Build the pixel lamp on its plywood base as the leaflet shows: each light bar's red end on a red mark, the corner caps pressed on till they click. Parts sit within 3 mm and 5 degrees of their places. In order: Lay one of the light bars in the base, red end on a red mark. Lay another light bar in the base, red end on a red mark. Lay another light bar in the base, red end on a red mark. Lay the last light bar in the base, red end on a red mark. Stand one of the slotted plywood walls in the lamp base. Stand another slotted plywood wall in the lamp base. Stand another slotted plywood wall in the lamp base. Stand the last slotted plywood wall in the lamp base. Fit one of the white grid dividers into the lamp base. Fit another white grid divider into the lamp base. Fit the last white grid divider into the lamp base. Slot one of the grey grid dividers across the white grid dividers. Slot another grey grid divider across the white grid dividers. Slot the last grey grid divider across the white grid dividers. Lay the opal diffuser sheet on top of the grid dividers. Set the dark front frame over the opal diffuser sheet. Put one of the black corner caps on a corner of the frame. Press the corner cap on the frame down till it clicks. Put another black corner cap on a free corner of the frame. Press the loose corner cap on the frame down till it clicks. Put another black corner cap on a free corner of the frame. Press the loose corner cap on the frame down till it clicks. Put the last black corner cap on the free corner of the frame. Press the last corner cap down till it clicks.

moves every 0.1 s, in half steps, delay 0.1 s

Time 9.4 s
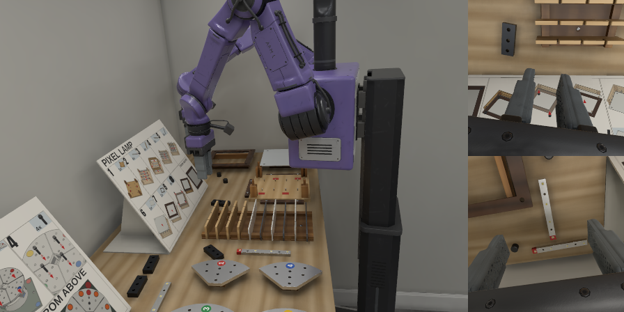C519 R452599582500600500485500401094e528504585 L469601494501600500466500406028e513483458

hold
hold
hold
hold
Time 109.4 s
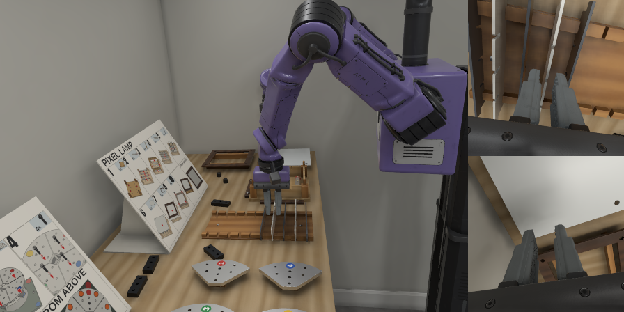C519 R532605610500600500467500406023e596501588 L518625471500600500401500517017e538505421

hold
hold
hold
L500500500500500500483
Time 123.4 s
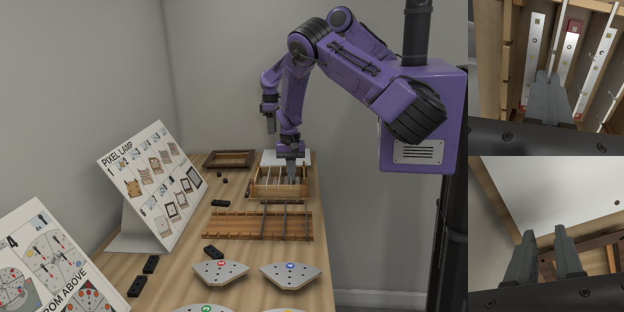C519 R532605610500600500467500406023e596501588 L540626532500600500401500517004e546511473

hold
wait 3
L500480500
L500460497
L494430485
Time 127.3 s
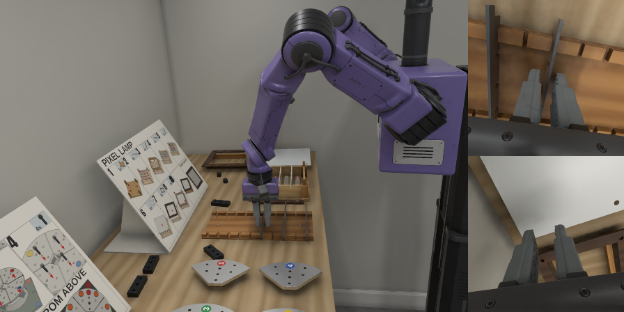C519 R532605610500600500467500406023e597501587 L510630467500600500401500517017e534509422

hold
hold
hold
L500500500
hold
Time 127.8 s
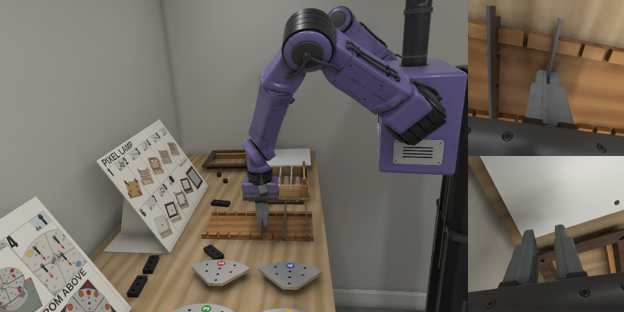C519 R532605610500600500467500406023e597501588 L510630467500600500401500517002e535508422

hold
L500478500
L500454500
L500416500e538466459
L502392507500504500500e549462452
L510390536500520500500e539466470
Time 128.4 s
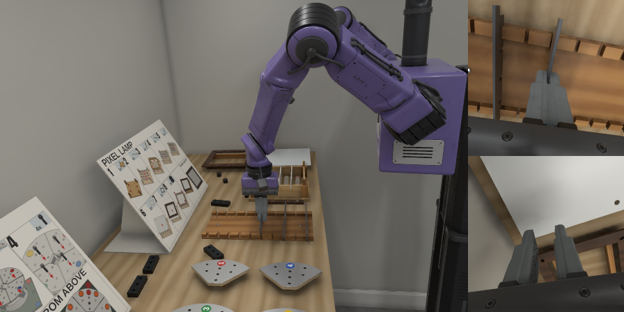C519 R532605610500600500467500406023e596501588 L510624467500600500401500517002e537506419

L516406569498540499500e520478501
L524440607498562499500
L527470629498576499500
L532492642500582500500
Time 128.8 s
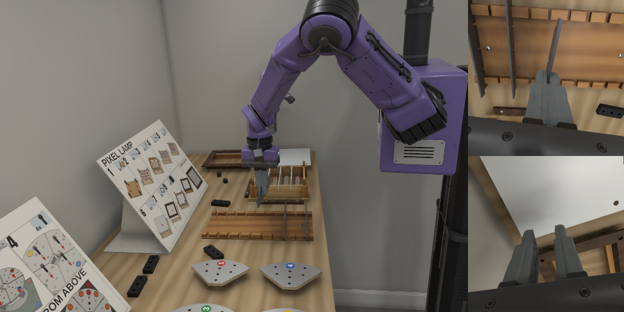C519 R532605610500600500467500406023e596501587 L512608476500600500406500534002e542501417

L533498644503584500500
L534500646503584500500
L533500644503586500500e465546595
L533502644503586500500e469552599
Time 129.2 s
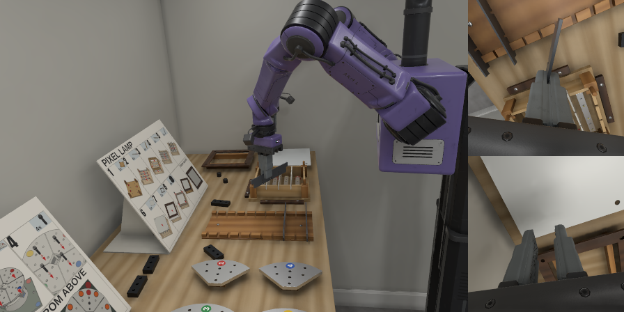C519 R532605610500600500467500406023e596501587 L517607499500600499432501573002e536505432

L531502646503586500500e477556599
L533502647503586500500e487558605
L533504644502584501500e495564609
L530520632502576501500
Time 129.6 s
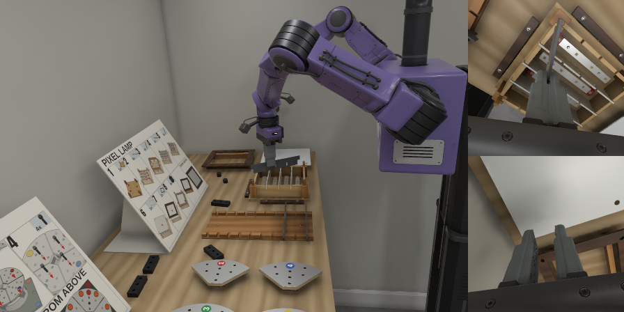C519 R532605610500600500467500406023e596501587 L522607523500600499474501597002e532513449

L526540611502564501500
L517556575503544500500
L509558540
L502542514503510500500
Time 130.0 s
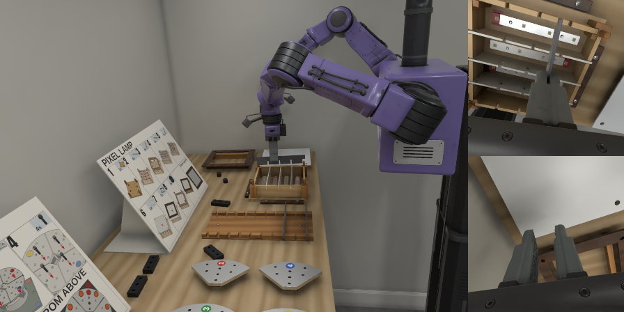C519 R532605610500600500467500406023e597501587 L526611542500600499513501599002e532525465

hold
hold
hold
hold
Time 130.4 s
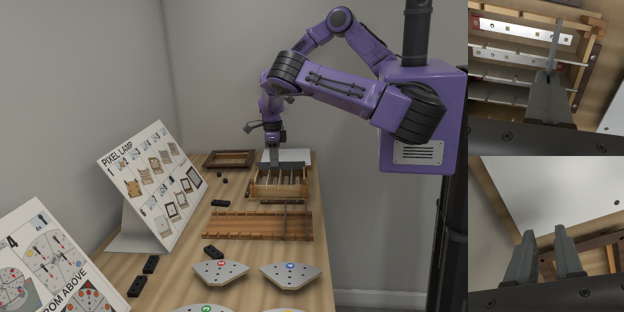C519 R532605610500600500467500406023e597501587 L527617544500600500517500599002e532528467

L499504502499498502500
L497506500
L500508500
L500508500
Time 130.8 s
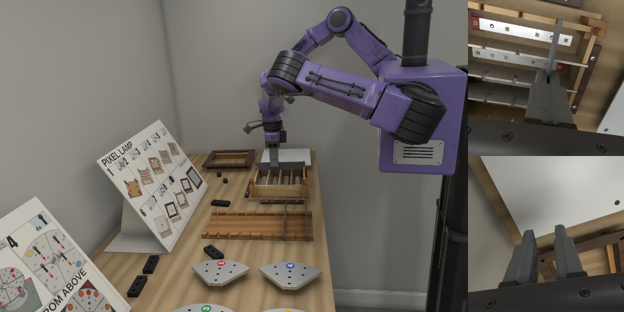C519 R532605610500600500467500406023e597501587 L527617544500600500517500599002e532528467

L500508500
L500512500
L500514500
L500520500
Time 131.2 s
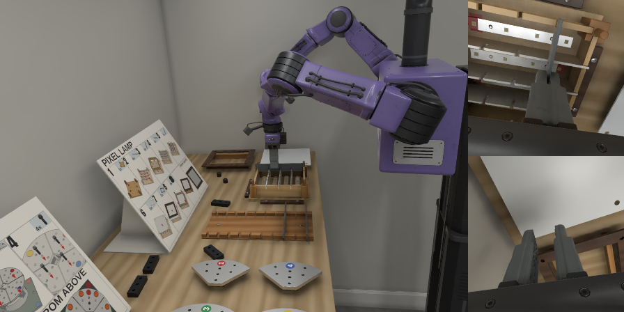C519 R532605610500600500467500406023e597501587 L526618544499600500516500599002e532529468

L500518500
L500514500
L500510500
L500510500
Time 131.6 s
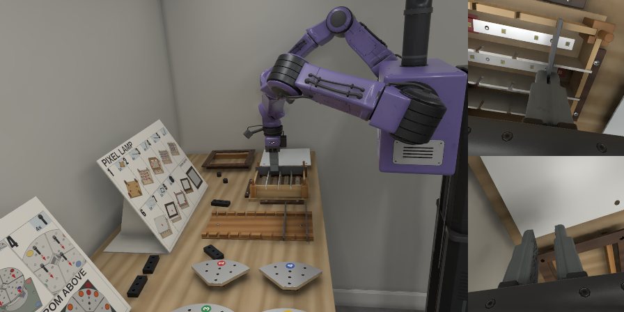C519 R532605610500600500467500406023e597501587 L526621544500600500516500599002e532530469

hold
hold
hold
L498496499
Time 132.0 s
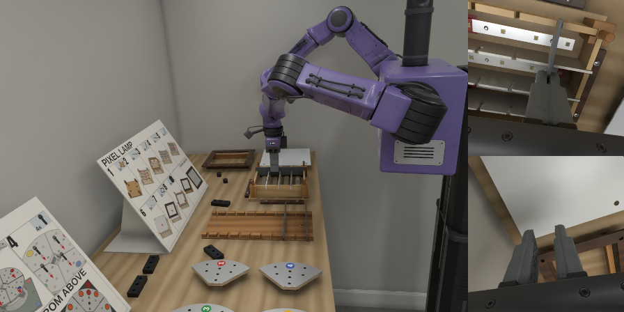C519 R532605610500600500467500406023e597501587 L527622544499600500516500599002e532530469

L498484499
L498474499
L500466500
L501474498
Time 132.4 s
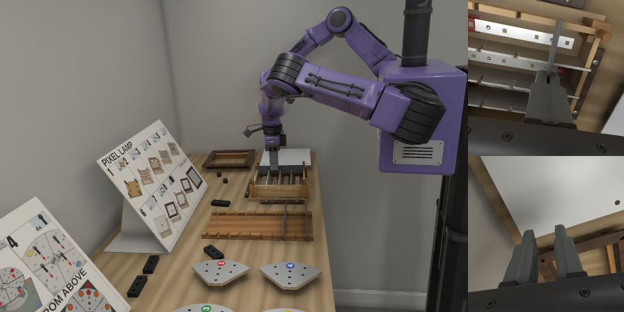C519 R532605610500600500467500406023e597502587 L526619544500600500516500599002e532530468

hold
hold
hold
hold
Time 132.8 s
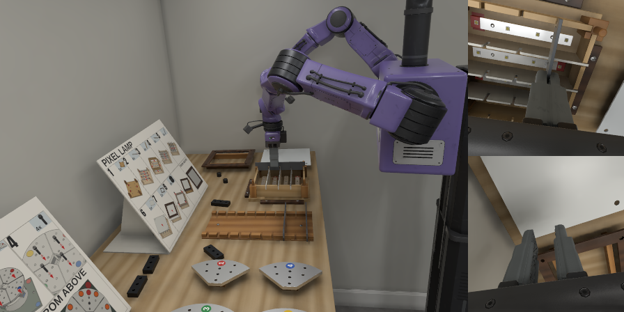C519 R532605610500600500467500406023e597501587 L527617544499600500516500599002e532528468

hold
L502502501498500496500
L502504501499500492500
L502506501
L500508500499502494500
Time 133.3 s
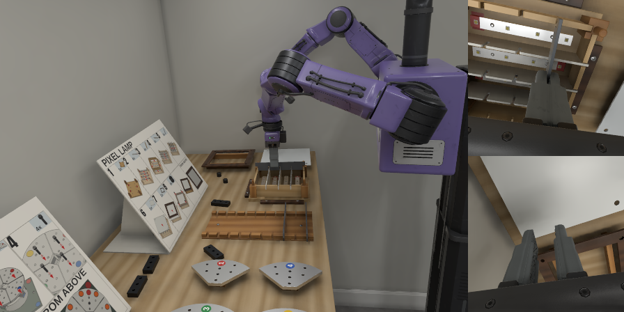C519 R532605610500600500467500406023e597501587 L527617544501600499516501599002e532528468

L500508500
L500510500
L500514500
L500518500
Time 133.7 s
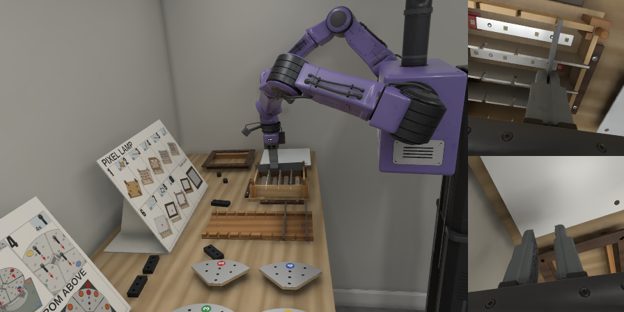C519 R532605610500600500467500406023e597501587 L527619544504600499517500599002e532530468

L501518498
L501514498
L501512498
L500510500e496510499
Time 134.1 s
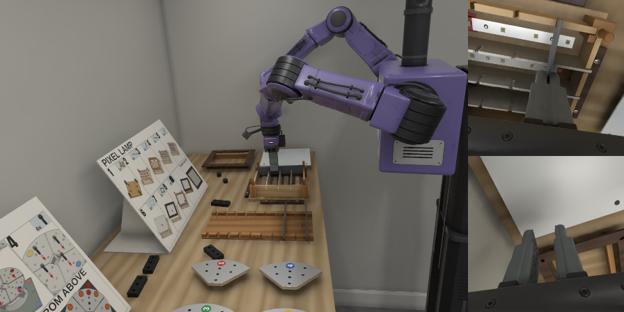C519 R532605610500600500467500406023e597501587 L527621544504600499517500599002e532531469

Le496510499
hold
hold
hold
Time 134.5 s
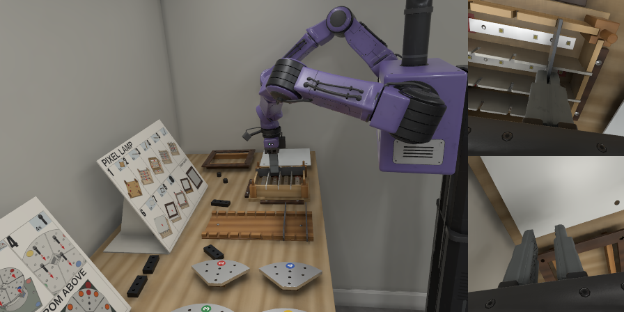C519 R532605610500600500467500406023e596501588 L527623544504600499517500599002e531533469

L501500498
hold
hold
L500506500
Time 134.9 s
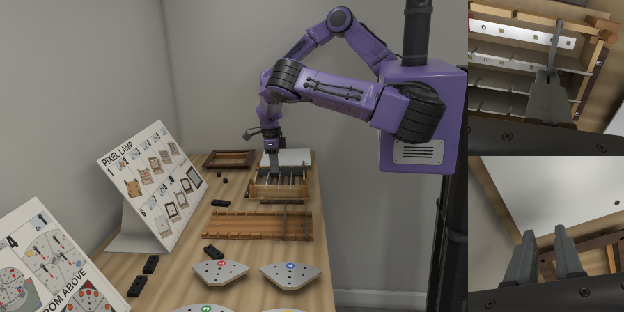C519 R532605610500600500467500406023e596501588 L527623544504600499517500599002e531533469

L500512500
L500516500
L498516499
L500512500
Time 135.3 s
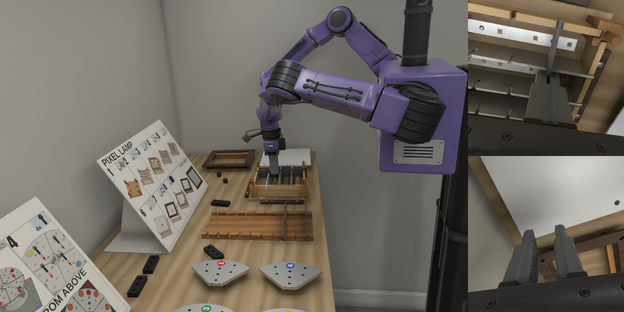C519 R532605610500600500467500406023e596501588 L527625544504600499517501599002e531534469

hold
hold
hold
L500504500500500497510
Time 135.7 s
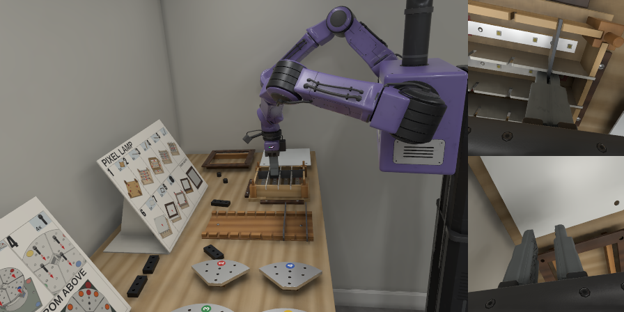C519 R532605610500600500467500406023e596501588 L526625544502600499517500599002e531534469

hold
hold
hold
hold
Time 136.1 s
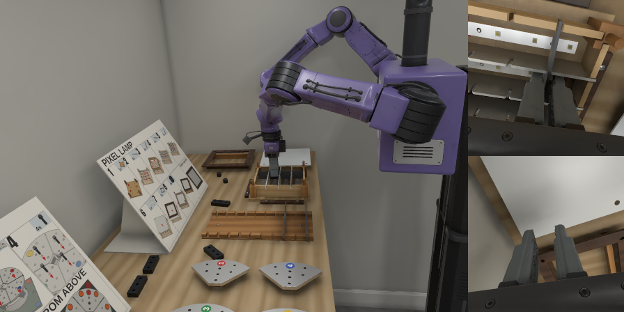C519 R532605610500600500467500406023e596501588 L526626544503600499517500599012e531534469

L501498498
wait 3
L500480500
L500456497500502500500
L498426483500512500500
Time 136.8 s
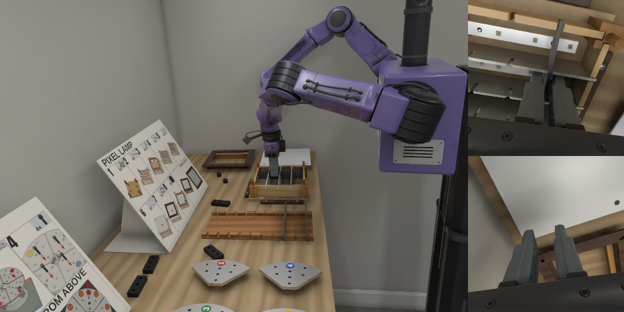C519 R532605610500600500467500406023e596501588 L527626544504600499517500599012e531534469

L499414460500530500505
L499428422502556501500e475458410
L501456388502582501500
L501482365502598501500
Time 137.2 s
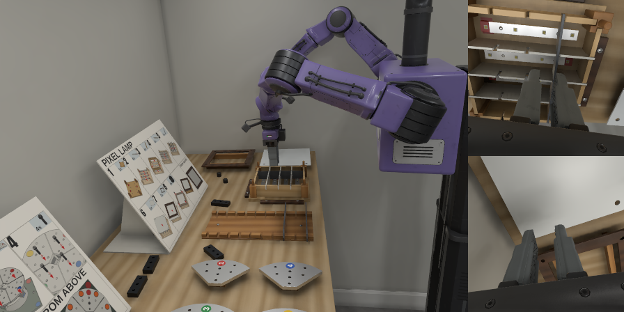C519 R532605610500600500467500406023e596501588 L526613539503600499530500595017e530526462

L503496356502606501500
L504500354502608501500e474520353
L504500354500608500500
L504500354500608500500
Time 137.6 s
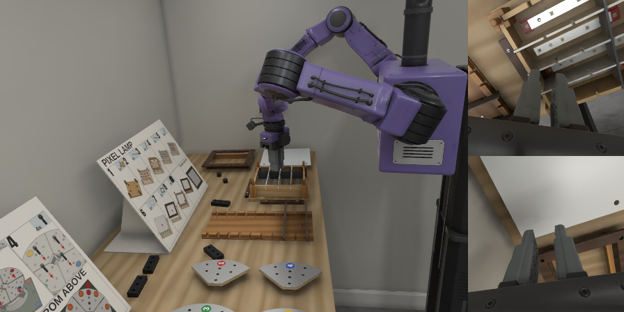C519 R532605610500600500467500406023e597501588 L527611517501600500577499564017e524526439

L505504357500606500500
L504520367502598501500
L503538384499586502500
L503550420499560502500e516552420
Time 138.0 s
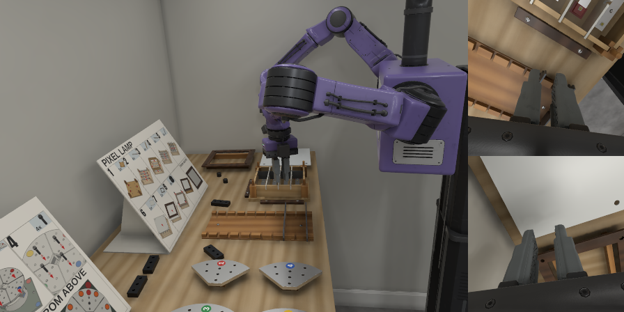C519 R532605610500600500467500406023e597501588 L527611494500600500599500510017e525531414

L502554456497534500500
L501540483498514499500
L501522496
hold
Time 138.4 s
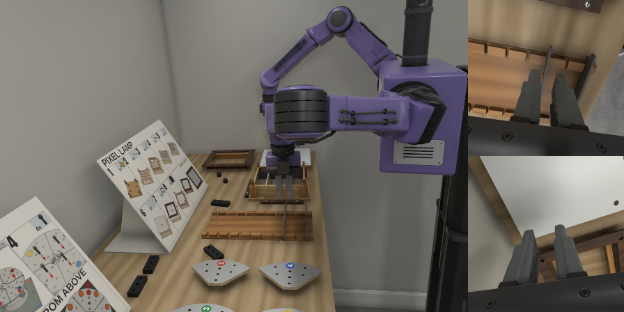C519 R532605610500600500467500406023e597501588 L528619484500600500599500483017e527538404

hold
hold
L498504480
L495512462
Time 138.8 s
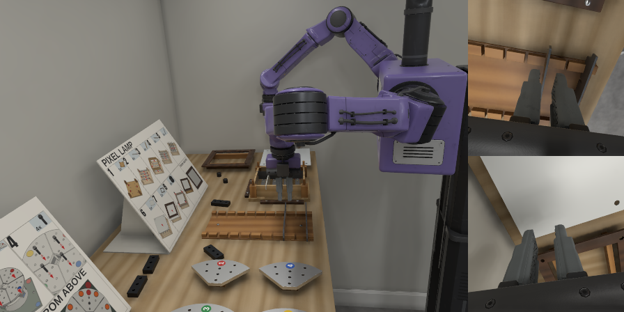C519 R532605610500600500467500406023e597501588 L528620483500600500599500483017e527539404

L491530447502500501500
L493544448
L495552462
L497548482
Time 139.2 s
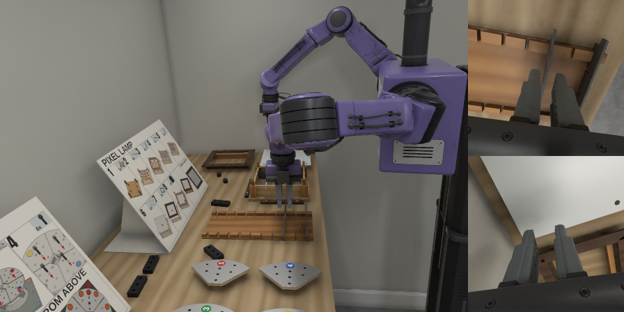C519 R532605610500600500467500406023e597501588 L527624477500600500599500483017e530542397

L498532496
hold
hold
hold
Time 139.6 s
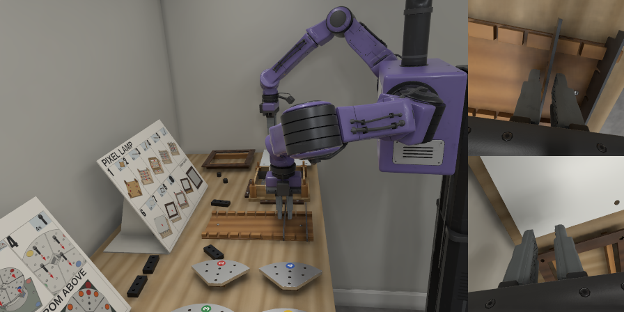C519 R532605610500600500467500406023e597501588 L526630474500600500598500483017e530544396

L501500498500500500483
hold
L500500500
hold
